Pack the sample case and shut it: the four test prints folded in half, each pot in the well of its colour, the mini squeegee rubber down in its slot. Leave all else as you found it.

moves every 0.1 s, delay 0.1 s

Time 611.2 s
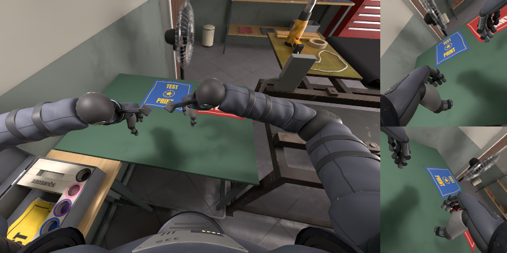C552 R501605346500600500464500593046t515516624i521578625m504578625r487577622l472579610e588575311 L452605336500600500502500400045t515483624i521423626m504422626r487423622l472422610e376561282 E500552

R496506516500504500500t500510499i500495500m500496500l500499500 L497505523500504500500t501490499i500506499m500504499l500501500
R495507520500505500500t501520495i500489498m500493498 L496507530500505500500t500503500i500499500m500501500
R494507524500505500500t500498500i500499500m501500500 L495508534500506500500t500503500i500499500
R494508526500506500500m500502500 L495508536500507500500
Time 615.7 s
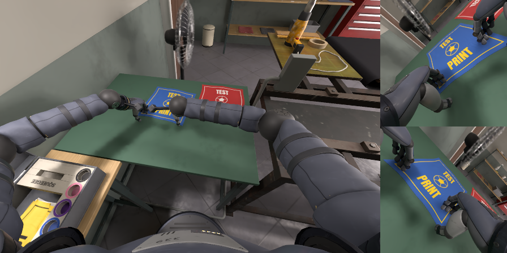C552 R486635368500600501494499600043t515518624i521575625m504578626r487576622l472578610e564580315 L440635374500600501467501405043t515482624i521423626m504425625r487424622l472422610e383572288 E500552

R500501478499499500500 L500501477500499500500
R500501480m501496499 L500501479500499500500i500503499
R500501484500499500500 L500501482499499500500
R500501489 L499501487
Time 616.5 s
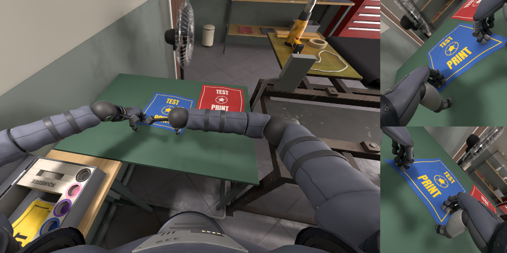C552 R487635355500600501493499600039t515520624i521575625m505573625r487576622l472578610e568582313 L440635360500600500470500405041t515482624i521427625m504424625r487424622l472422610e377571279 E500552

Rt500497500 Li500498501
R500500500m500501501 Lm500502500
R500498500t500497501 L500499500
R500496501t500494500i500505500m500506501r500504500l500504500 L500496500t500505500i500495500m500498500r500496500l500495500
R500492501t500487500i500513500m500515500r500513500l500513499 L500493500t500513500i500484499m501487499r500487500l500487499
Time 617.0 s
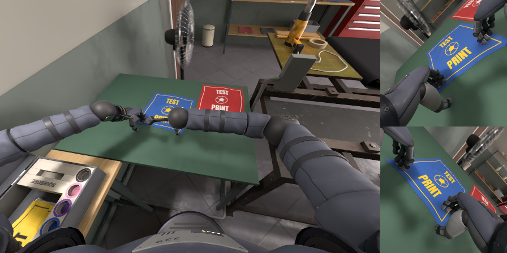C552 R487635354500600501492499600043t515517625i521575625m504575626r487576622l472578610e568582313 L440634360500600500469500405042t515482624i521425626m504425625r487424622l472422610e377571279 E500552

R500489501t500481500i500520500m500520500r500519500l500518497e500490504 L500490501t500521500i500479499m500480500r500483500l500481496
R501489505t500482500i500516500m500518499r500517500l500515496e500490504 L501489505t500519500i500483500m500481500r500483499l500485496
R502490510i500511500r500511500l500508496 L502490510500499500500i500490500r500488499l500491497
R503493513m500504500l500504498 L503493513e505496510
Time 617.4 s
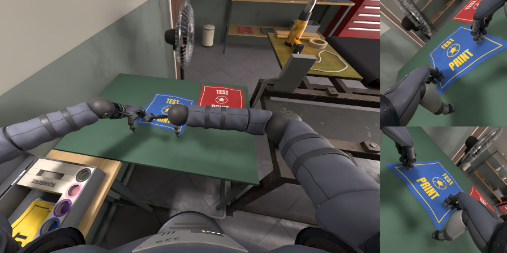C552 R487631356500600501492499600079t515499625i521594625m504594626r487594622l472595607e569579314 L440631361500600500470500405080t515500624i521405625m504406626r487407622l472404607e377570280 E500552

R503494515 L502495515i500499500
R503496515500501500500l501499501 L502496516
R503497515l501500500 L502497515
R503497515 L502497515500499500500
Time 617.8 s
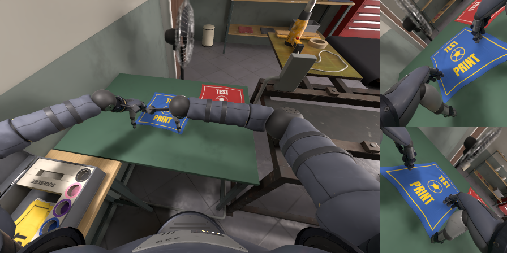C552 R488628362500600500493500600088t515495624i521598625m504598626r487599622l472598605e568577315 L441628368500600500470500404089t515505624i521401625m504402625r487401621l472402606e380569285 E500552

R503496515l500501500 L502497515
R503497514 L502497514
R502498511 L502497511
R501498508 L501498508
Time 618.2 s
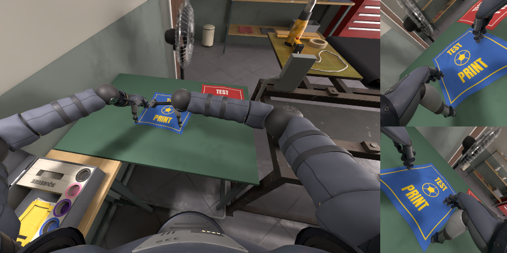C552 R489627368500600500493500600088t515495624i521598625m504598626r487599622l473598606e567576315 L442627374500600500471500404089t515505624i521401625m504402625r487401621l472402606e384569289 E500552

R501498505500501500500 L500499505
R501499503 L500499503
hold
R501500500
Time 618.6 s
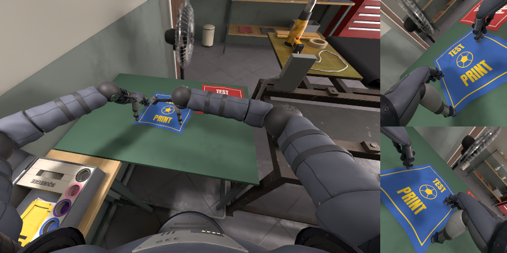C552 R490626371500600500494500600088t515495624i521598625m504598626r487599622l473597606e567576316 L442626376500600500471500404089t515505624i521401625m504402625r487401621l472402606e385569290 E500552

hold
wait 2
R501500501 L501501502
R502501503500501500500 L502501506500501500500
R502502506500502500500 L503501509500502500500
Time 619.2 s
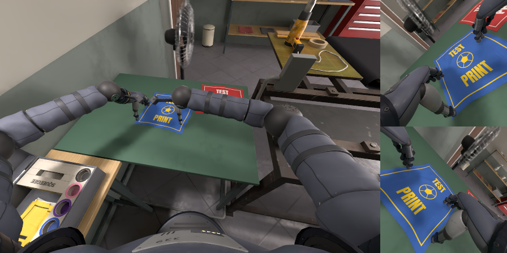C552 R490626371500600500494500600088t515495624i521598625m504598626r487599622l473597606e567576316 L442627377500600500471500404089t515505624i521401625m504402625r487401621l472402606e385569291 E500552

R503502508500503500500 L504502512501503500500
R504502509500504500500 L505503516501504500500
R504503510500505500500 L506503519500504500500
R504504511500505500500 L506503520500504500500
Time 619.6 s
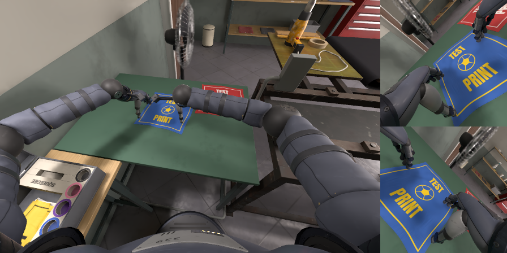C552 R491627374500600500499500600088t515495624i521598625m504598626r487599622l473597606e566576316 L444628382500600500467500406089t515505624i521401625m504402625r487401621l472402606e388570294 E500552

R505504512500505500500 L506503519500505500500
R505504511500505500500e495497501 L506504519500505500500
R504506510500505500500 L506506518500505500500
R503509508 L505510513
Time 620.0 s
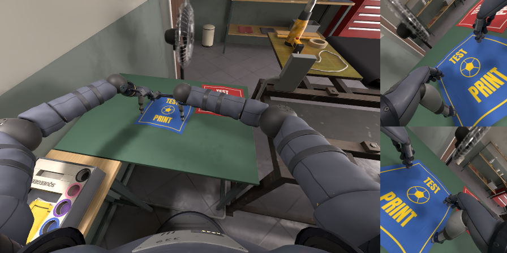C552 R493629379500600500506500600088t515495624i521598625m504598626r487599622l473597606e564576316 L446629390500600500460500408089t515505624i521401625m504402625r487401621l472402606e395571300 E500552

R502513504 L502513507
R501511502 L501511503501500500500
R500509500 L500508501
R500506499 L500505500
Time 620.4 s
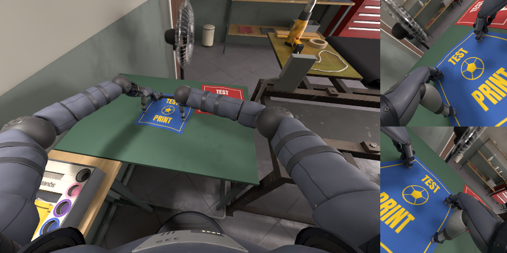C552 R494634381500600500509500600088t515495624i521598625m504598626r487599622l473597606e562578315 L448634394500600500458500409089t515505624i521401625m504402625r487401621l472402606e400574302 E500552

R500504500 L500504499
R500503500
hold
hold
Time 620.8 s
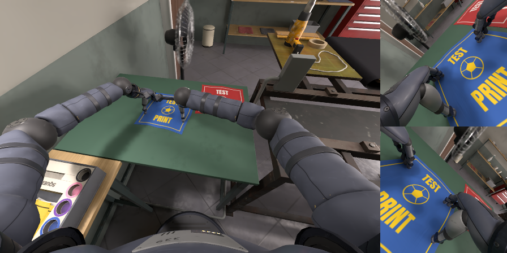C552 R494635382500600501509499600089t514495624i521598625m504599625r487599622l473597606e562578316 L448635394500600501458501409089t515505624i521401625m504402625r487401621l472402606e400575303 E500552

Rt501504500i500496500m501496500r500497500l500496502 Lt500495500i500505500m500504500r500505500l500504502
Rt501505500i500495500m500495500r500496500l500495502 Lt500494500m500505500l500505502
Rr500496500 Li500505500r500506500
Rt500506500i500496500m500495500r500496500l500496501 L499502500t500493500i500505500m500506500r500506500l500504501
Rt500506500i500495500m500494500r500496500l500492501 Lt500493500i500505500r500506500l500508501
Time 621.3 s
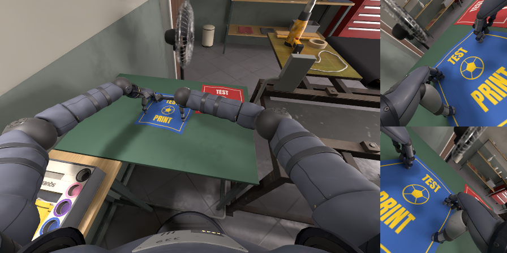C552 R494635382500600501508499600082t515498624i521593625m504598625r487595622l473592608e562578315 L448635394500600501458501409082t515502624i521407625m504403625r487406621l472408608e400575303 E500552

Rt500506500r500496500l500492501 Lt500493500i500505500m500506500r500506500l500508501
Rt500507501i500495500m500499501r500496500l500493501 Lt500493500i500505500m500506500r500506500l500507501
Rt500507501i500495500r500495500l500494500 Lt500493500i500505500r500505500l500506500
Ri500495500r500495500l500495500 Lt500493501i500505500m500506501r500505500l500505500
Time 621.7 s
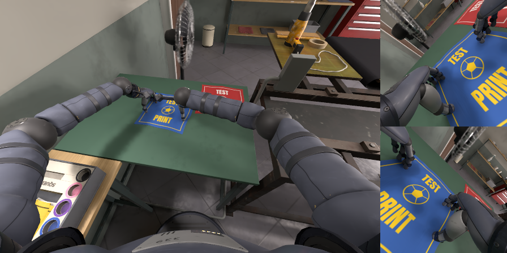C552 R494635381500600500508500600074t515502624i521587625m504596625r487589622l473582609e562578316 L448635394500600501458501409069t515495624i521413625m504408625r487415621l473418609e400575303 E500552

Rt500505500i500495500r500495500l500496500 Lt500493500i500505500m500505500r500505500l500504500
Ri500495500r500495500l500495500 Li500505500m500505500r500505500l500505500
Ri500495500r500495500l500495500 L500503500i500505500m500505500r500505500l500505500
Rt500505500i500495500r500495500l500495500 Lt501494500i500505500m500505500r500505500l500505500
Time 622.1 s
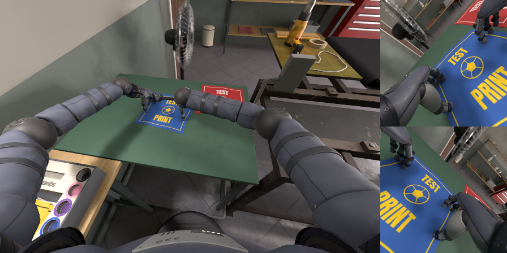C552 R494635381500600500509500600069t515505624i521582625m504597625r487582622l473576609e562578316 L448635394500600501458501409061t514490624i521419625m504411625r487421621l473424609e400574303 E500552

Ri500495500r500495500l500495500 Li500505500m500505500r500505500l500505500
Rt500505500i500495500r500495500l500495500 Lt501494500i500505500m500505500r500505500l500505500
Rt500505500i500495500r500495500l500495500 Li500505500m500505500r500505500l500505500
Rt500506500i500495500r500495500l500495500 Li500505500m500505500r500505500l500505500
